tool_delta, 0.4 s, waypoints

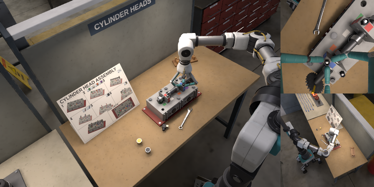R 160 998 911, 0 100 0, -76 0 65, 22, tips 0 -17 167, 15 9 168, -15 9 168. Base. Camera 1952, -8 75 66, 99 10 0

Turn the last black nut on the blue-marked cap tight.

R500500500500500496496t500503500i498498500m503498500 B500500500
